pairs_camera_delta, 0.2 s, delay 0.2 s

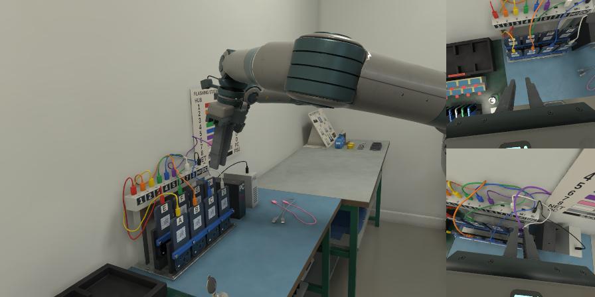R -32 19 1184, -43 80 42, 45 -22 87, 12. L -14 37 882, -18 92 34, 49 -21 84, 27. Base. Camera 566, -5 -98 -21

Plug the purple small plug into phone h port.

R: position x=-7 y=+50 z=+11 rotation rx=-0.1 ry=+0.0 rz=+0.3 grip=-12 | L: position x=+26 y=+6 z=-42 rotation rx=-3.9 ry=+1.5 rz=-5.9
